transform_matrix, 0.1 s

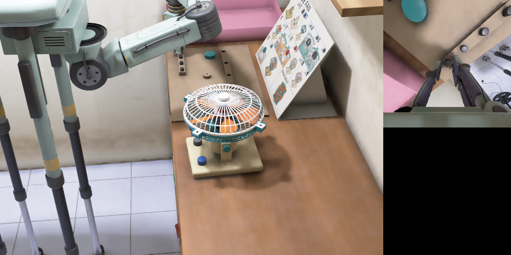R 465 447 44, 0 0 -100, -61 -79 0, 24. Base. Camera 578 -1473 1084, -3 81 -59, 100 2 -3
matrix: 0.791 -0.612 0.001 0.465 -0.612 -0.791 -0.003 0.447 0.003 0.002 -1.000 0.044; gripper: 0.024
base: 0.000 0.000 0.000

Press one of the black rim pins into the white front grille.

gripper: 0.000
